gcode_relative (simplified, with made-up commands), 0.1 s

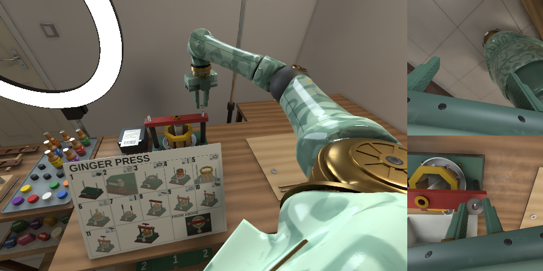R 522 -460 1082, 0 0 -100, -35 -94 0, 25. L 154 336 781, -1 0 -100, 0 -100 0, 110. Base. Head -45 41. Camera 111 -60 1423, 53 -53 -66, -71 -71 0

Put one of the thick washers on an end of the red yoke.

T1 G91 G1 X-1.4 Y0.7 Z-1.0 A0.0 B0.0 C0.0 S14.8
